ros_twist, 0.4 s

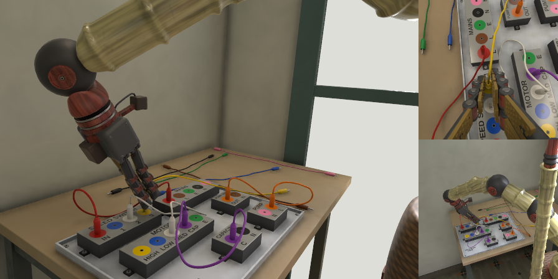R 572 395 71, 1 -52 -86, -100 -4 0, 10. Camera 107 736 316, 65 -73 -22, -74 -67 6

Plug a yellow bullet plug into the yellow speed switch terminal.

twist: {linear: {x: 0.000, y: 0.001, z: -0.002}, angular: {x: 0.24, y: 0.00, z: 0.00}}
gripper: {position: 0.000}
